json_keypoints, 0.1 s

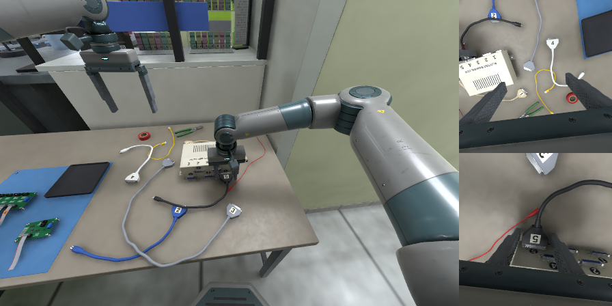R 543 23 826, 10 1 -100, -14 99 0, 64. L 619 337 1098, 0 0 -100, 0 100 0, 128. Base. Camera 139 3 1340, 73 1 -68, 2 -100 0
{"right": {"points": [531.3, 21.2, 945.6, 549.0, -18.5, 826.2, 537.2, 64.5, 826.2]}, "left": {"points": [619.0, 337.1, 1217.7, 618.7, 410.9, 1097.6, 618.8, 262.9, 1097.8]}, "base": [0.0, 0.0, 0.000]}

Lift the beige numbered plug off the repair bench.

{"right": {"points": [528.3, 21.1, 968.7, 546.0, -18.7, 849.2, 534.1, 64.3, 849.3]}, "left": {"points": [626.5, 332.4, 1209.4, 621.8, 387.0, 1089.7, 630.4, 279.3, 1089.0]}, "base": [0.0, 0.1, 0.000]}
